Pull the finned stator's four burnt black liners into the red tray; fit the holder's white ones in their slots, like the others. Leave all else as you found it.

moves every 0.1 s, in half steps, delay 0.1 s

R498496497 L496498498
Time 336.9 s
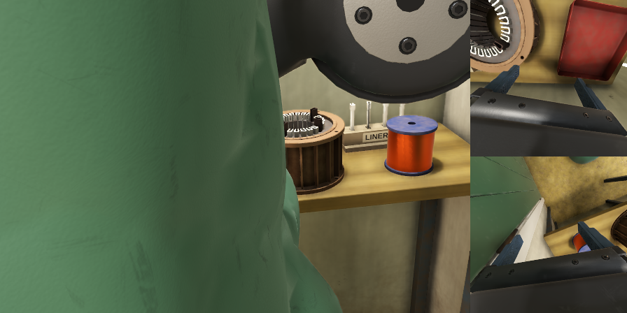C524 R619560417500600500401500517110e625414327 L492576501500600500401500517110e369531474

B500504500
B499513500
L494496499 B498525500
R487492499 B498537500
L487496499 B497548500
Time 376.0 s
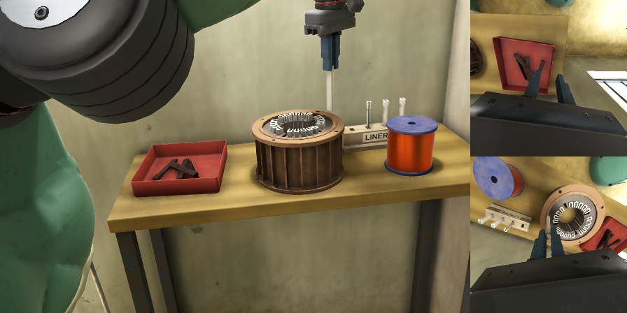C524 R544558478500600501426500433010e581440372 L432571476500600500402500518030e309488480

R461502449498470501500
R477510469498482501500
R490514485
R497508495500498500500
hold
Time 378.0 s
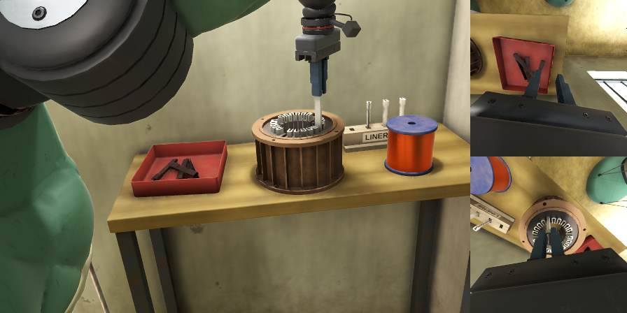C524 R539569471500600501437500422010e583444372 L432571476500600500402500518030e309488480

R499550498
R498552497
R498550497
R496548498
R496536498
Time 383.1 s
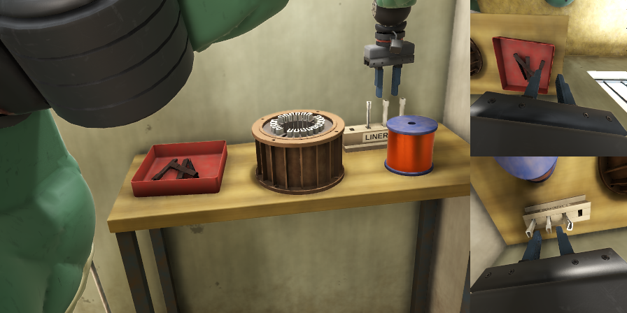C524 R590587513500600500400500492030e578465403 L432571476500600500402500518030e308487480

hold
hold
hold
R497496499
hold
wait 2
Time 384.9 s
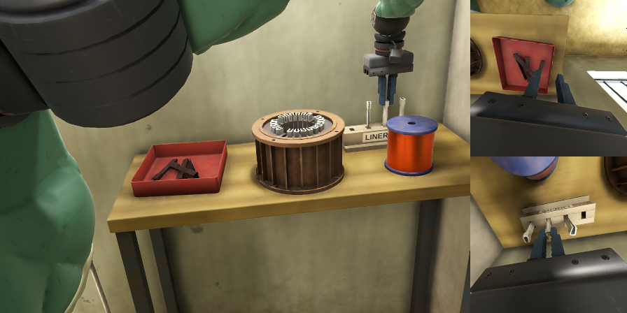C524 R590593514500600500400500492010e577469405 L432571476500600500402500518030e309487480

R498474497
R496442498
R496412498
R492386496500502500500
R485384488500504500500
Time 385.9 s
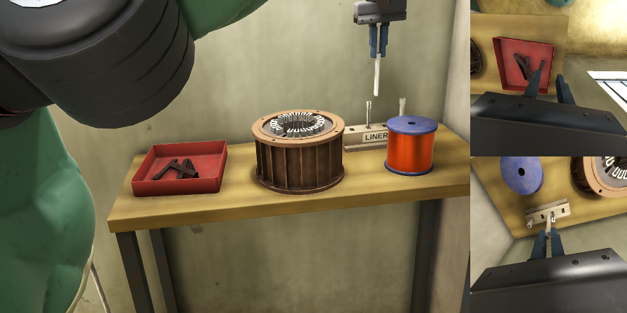C524 R577559505500600500400500506010e575443389 L432571476500600500402500518030e308488480

R392496430498532501500e499484484
R389498430498534501500e505494485
R389498430500534500500e506500487
R390496431500534500500e495488496
R386498429498534501500e501498497
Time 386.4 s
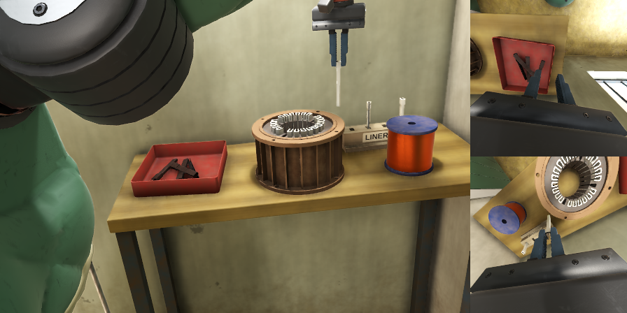C524 R552558489501600500405501532010e576438381 L432571476500600500402500518030e309488480

R387496431498534501500e494496506
R395500435499530503500e497502509
R412498446501526502500e502510511
R431502457500522500500e498508518
R458508473500514500500
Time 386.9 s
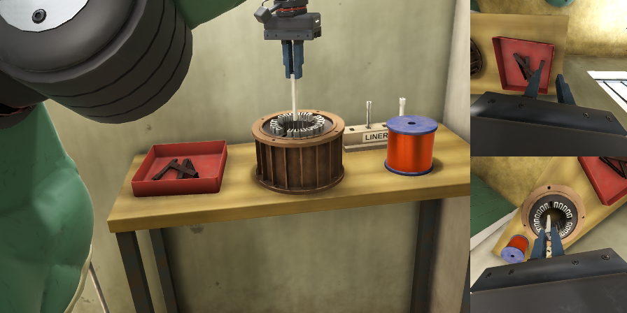C524 R524558473500600500418500558010e576435377 L432571476500600500402500518030e309488480

R476512485
R490508492
R495502496498500501500
hold
hold
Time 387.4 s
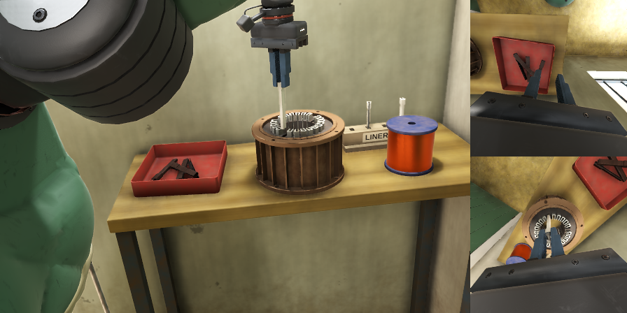C524 R519561469500600500422500563010e575435379 L432571477500600500402500518030e309488480

R499500498
R500504500
R500514500
R499522498
R499524498
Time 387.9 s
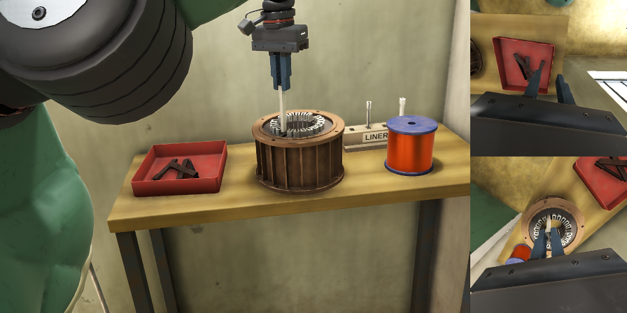C524 R519563469500600499422500563010e575436380 L432571476500600500402500518030e309488480

R496520498502500499500
R496510498
hold
R498498497
hold
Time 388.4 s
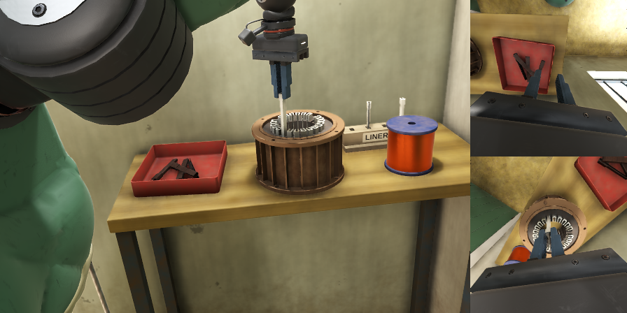C524 R519567469500600500422500563010e574437382 L432571476500600500402500518030e309488480

hold
R498504497
R498512497
R496528498
R496542498
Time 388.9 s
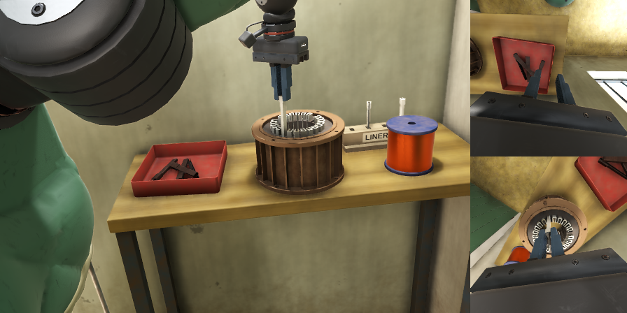C524 R519569469500600500422500563010e574437383 L432571476500600500402500518030e309488480

R498550497
R498552497
R498550497
R498550497
R498538497
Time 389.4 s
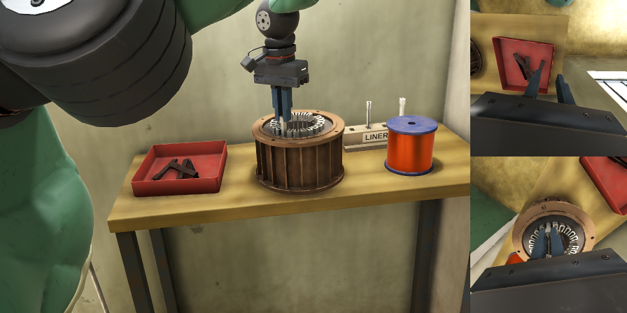C524 R519582469500600500422500563010e574442390 L432571477500600500402500518030e309488480

R498522497500500500510
R498510497
hold
hold
R496496498
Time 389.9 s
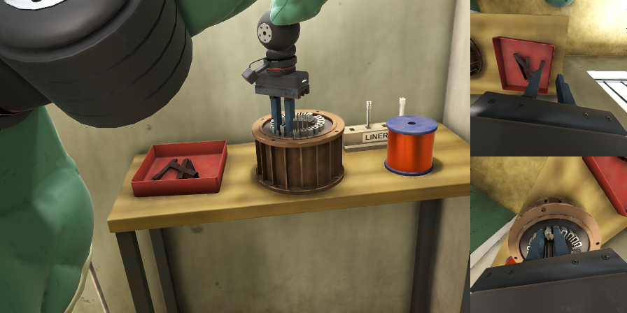C524 R519586469500600500422500563020e573444393 L432571476500600500402500518030e309488480

R497490499
R500482500
R500476500
R499478498
R499484498
hold
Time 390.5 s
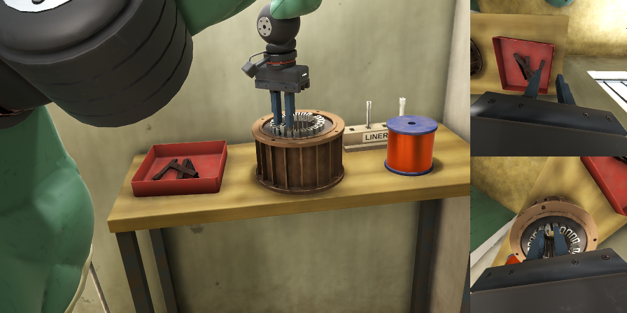C524 R519583470500600500422500563020e573443391 L432571476500600500402500518030e309488480

hold
R497498499500500500486
hold
hold
hold
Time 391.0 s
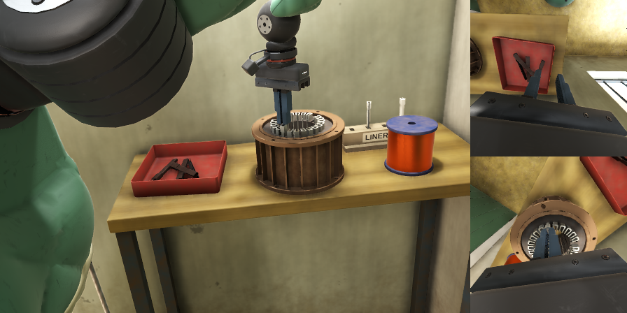C524 R519582470500600500422500563002e574443391 L432571477500600500402500518030e309488480

hold
R498502497
R498510497
R496516498
R497518499
R499518498
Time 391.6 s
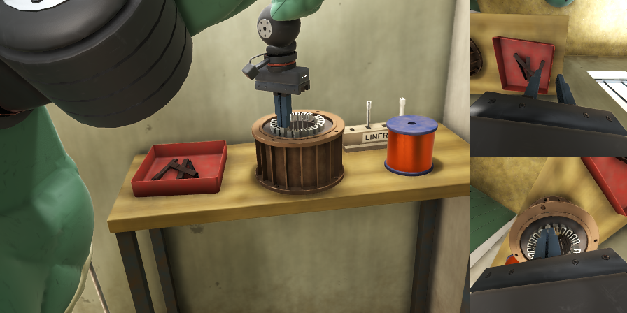C524 R519585470500600500422500563002e573444392 L432571476500600500402500518030e309488480

R498516497
R498510497
hold
hold
R499496498
R504484499500502500500
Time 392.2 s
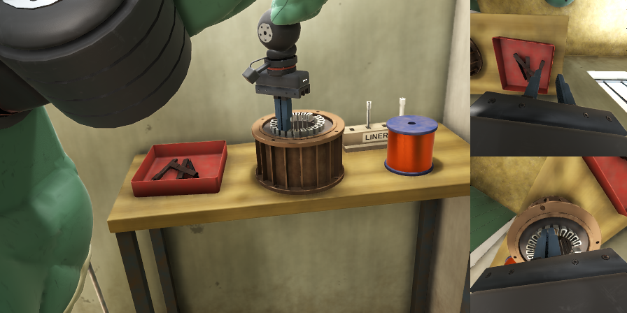C524 R519586470500600500422500563002e573445394 L432571476500600500402500518030e309488480

R521472510500506500500
R539468520500512500528
R565476534500520500500
R587488545502526499500
R601496555502530499500
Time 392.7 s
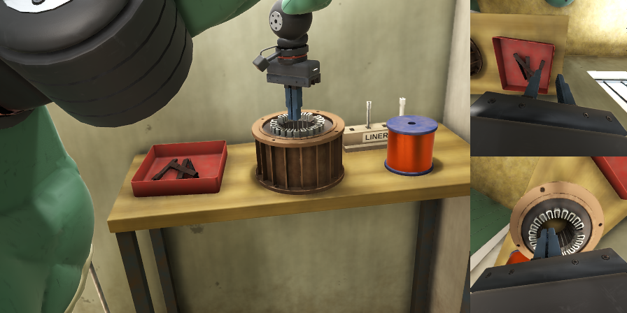C524 R528581475500600500428500570006e576445389 L432571476500600500402500518030e309488480

R606498559500532500500
R612498560500532500500
R611496559502532499500
R608496558501532497500
R608496558501532497500
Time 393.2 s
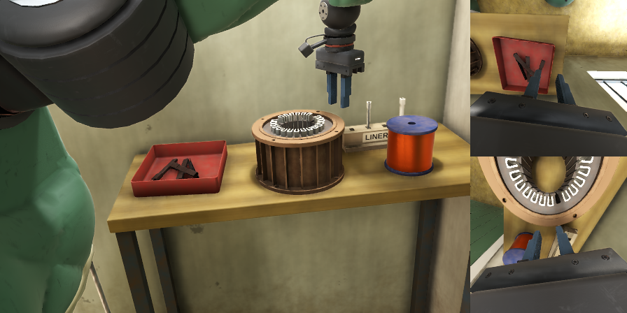C524 R557582491499600500451500587030e580452388 L432571477500600500402500518030e309488480

R608494558502532499500
R610494557502532499500
R610496557502532499500
R600500554502530499500
R586508546501526497500
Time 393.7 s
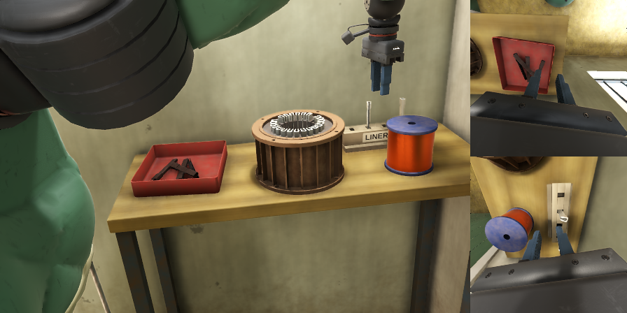C524 R589582508499600500481500598030e580463397 L432571476500600500402500518030e309488480

R564518535501518497500
R537520519501512497500
R514516507
R501506502
R499502498500500500500
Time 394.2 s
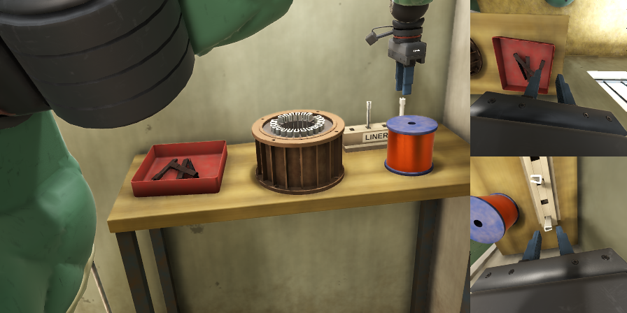C524 R602586515500600500493500600030e579469403 L432571477500600500402500518030e308488480

hold
hold
hold
R495504496
R494510494
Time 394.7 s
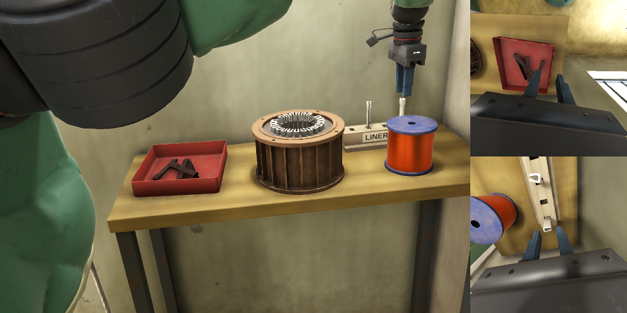C524 R602587515500600500493500600030e579471404 L432571476500600500402500518030e309488480

R497516495500502500500e485524532
R498516497e481522537
R496512498
R496504498502500499483
R498498497
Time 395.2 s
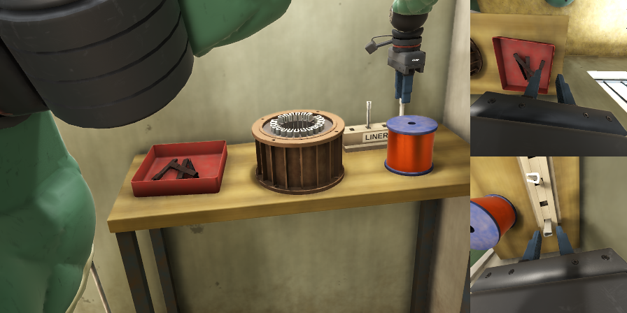C524 R601592515500600500494500600030e577471406 L432571476500600500402500518030e309488480

hold
hold
hold
R496486498500500500497
R496472498
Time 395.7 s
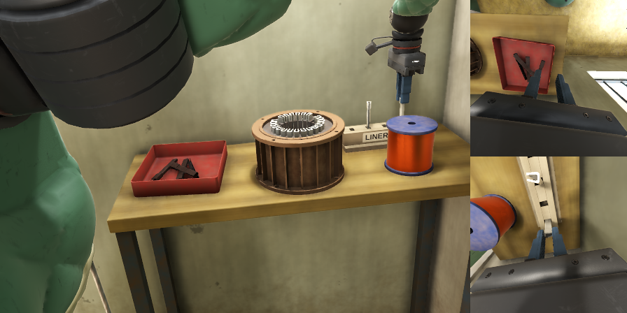C524 R601592515500600501494499600015e578471405 L432571476500600500402500518030e309488480

R498442497
R498412497499498498500
R489390495499494498500
R479384490500486500500e489462495
R465394483500468500500
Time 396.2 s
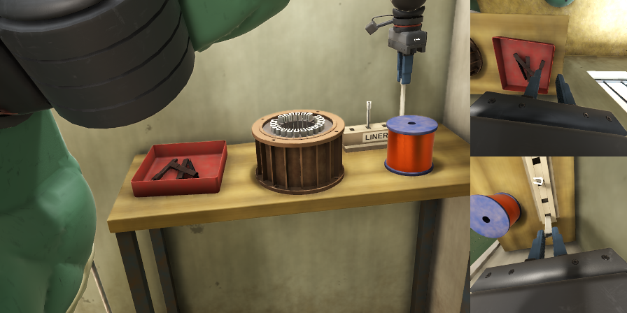C524 R600573514500600500491500600015e578460399 L432571476500600500402500518030e308488480

R446414476500448500500
R431450469498434501500
R420476466498422501500
R414492464500418500500
R414496463500418500500
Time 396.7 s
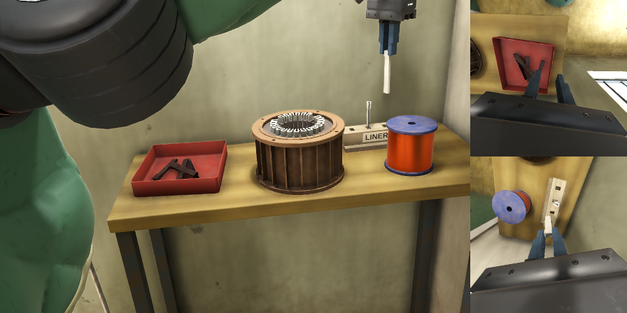C524 R584558508500600500439500580015e581453387 L432571476500600500402500518030e309488480

R413496462500416500500
R410496461498414501500
R410496461498416501500
R413496462500418500500
R414496464500418500500
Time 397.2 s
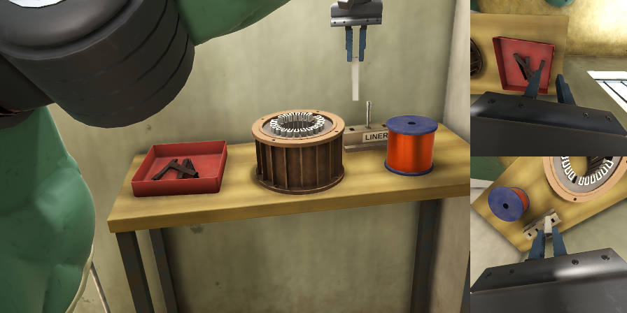C524 R562558498500600500401500516015e584453381 L432571476500600500402500518030e309488480

R414496464500416500500
R422496465500424500500
R429496468500432500500
R447498478498452501500
R466500484498468501500
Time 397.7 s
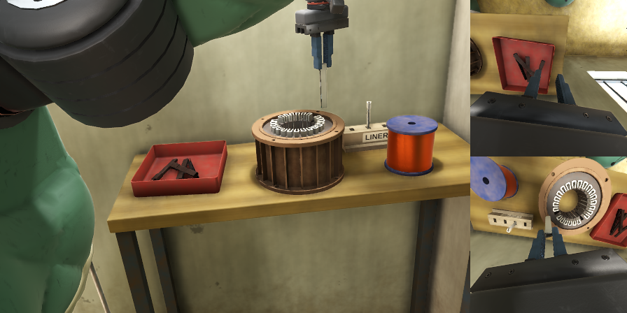C524 R542558490500600500413500450015e585454380 L432571476500600500402500518030e309488480

R482508490500484500500
R492512496
hold
hold
hold
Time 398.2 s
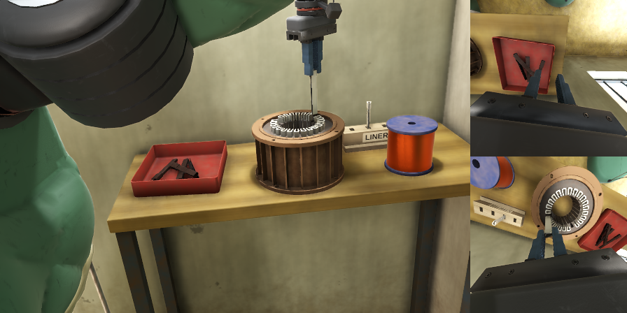C524 R539561489500600500419500441015e585455381 L432571477500600500402500518030e309488480

R495500496500500500500
R495506496
R495514496
R498522497
R498524497
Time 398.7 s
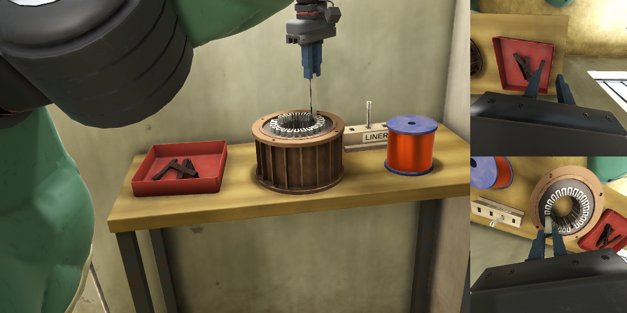C524 R538563489500600500419500441015e585455381 L432571476500600500402500518030e309488480

R499520498
hold
R498502497
hold
hold
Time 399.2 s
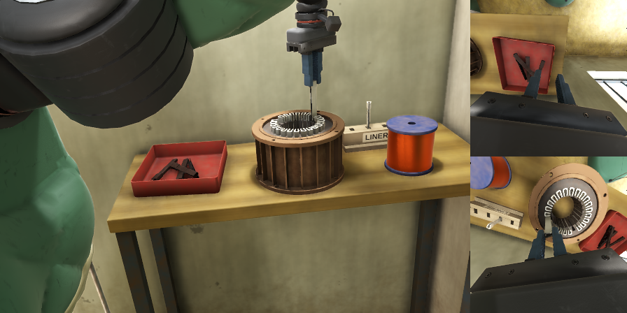C524 R539567489500600500419500441015e585457383 L432571476500600500402500518030e309488480

R498504497
R499514498
R499530498
R499542498
R499550498
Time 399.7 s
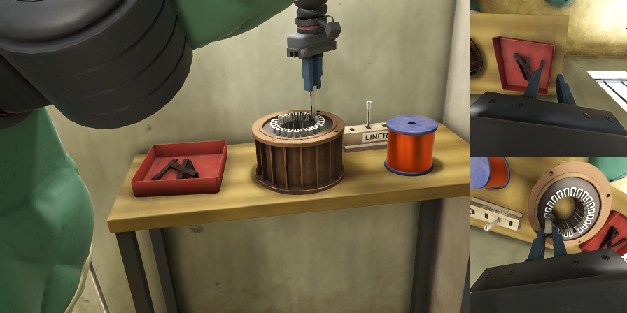C524 R539571489500600500419500441015e585458384 L432571476500600500402500518030e309488480

R499552498
R501552497
R499548498
R498536497
R498522497500500500509
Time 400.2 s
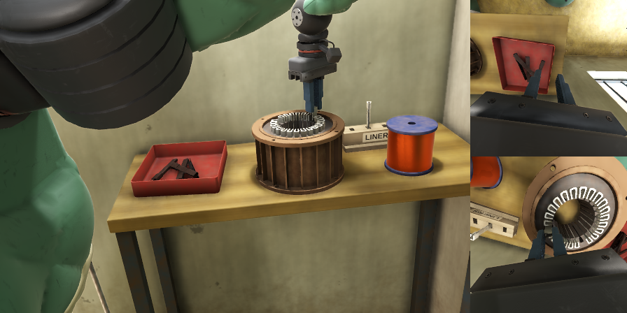C524 R539584489500600500419500441015e584462389 L432571476500600500402500518030e309488480

R498510497
hold
hold
hold
R498486497
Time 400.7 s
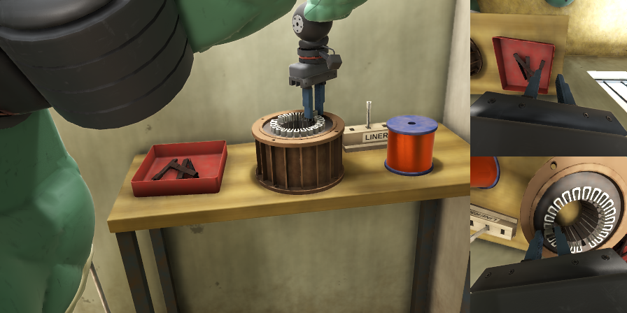C524 R539587489499600500419499441024e584463390 L432571477500600500402500518030e309488480

R498480497
R498476497
R498478497
R497484499
R497492499
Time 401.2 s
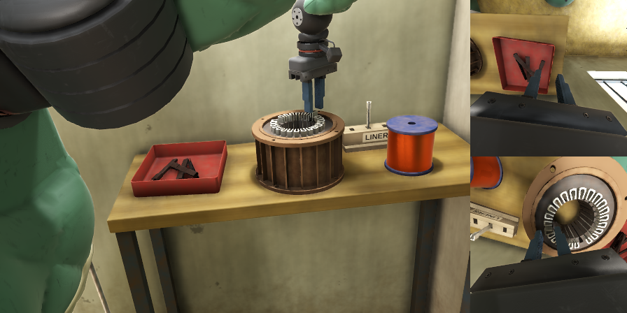C524 R539583489500600500419499441024e584462389 L432571476500600500402500518030e309488480

hold
R498496497500500500482
hold
hold
hold
R497498499
